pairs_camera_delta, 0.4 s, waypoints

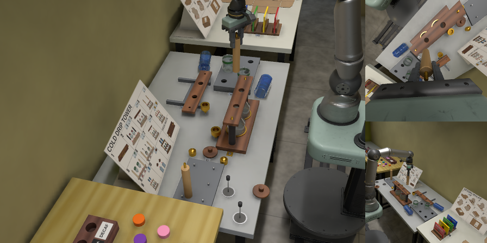R 212 -310 1581, 8 73 67, -80 45 -39, 29. Camera 1217, -8 -74 -67

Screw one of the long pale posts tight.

position x=+43 y=-28 z=+25 rotation rx=-0.8 ry=-3.9 rz=-3.9 grip=-29
